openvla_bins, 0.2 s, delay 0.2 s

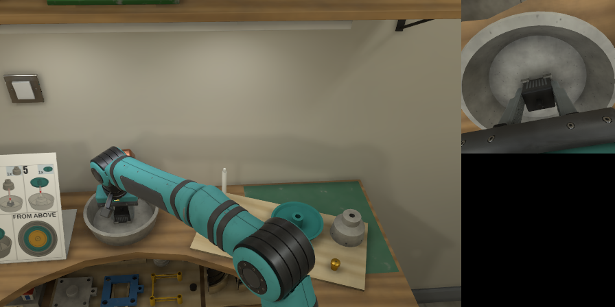R -322 181 1330, -5 66 75, -99 4 -10, 45. Camera 1034, 3 -77 -64

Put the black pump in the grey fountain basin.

128 128 129 128 128 128 160
